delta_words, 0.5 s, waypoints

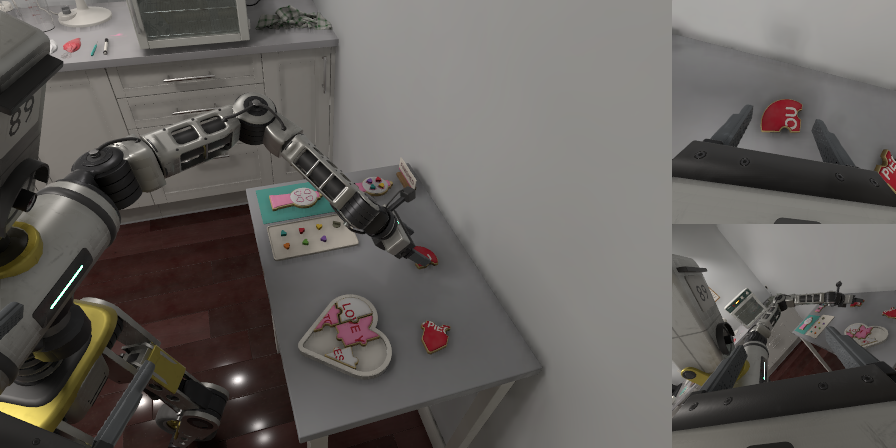R -215 348 186, 17 18 97, 89 39 -23, 110. L 206 742 669, 68 71 19, 28 0 -96, 83. Base. Camera 790, 2 71 70, 100 -3 0

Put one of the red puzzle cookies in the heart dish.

R right 0 L right 12 down 18 away 2 tipaway 0 close 5 B500500500
